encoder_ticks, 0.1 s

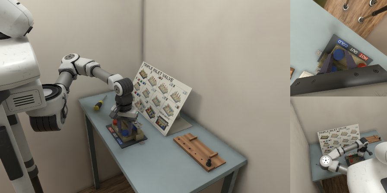R joints -65 102 80 141 74 87 57, 535 -40 53, -1 0 -100, -72 69 0, 37. Torso joints 546. Base. Camera 208 -750 646, 46 75 -47, 86 -51 1
1309,3213,2957,3652,2891,3035,2697,37,546,0,0,2048

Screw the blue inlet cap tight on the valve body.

1300,3256,2971,3652,2874,2992,2364,37,546,0,0,2048
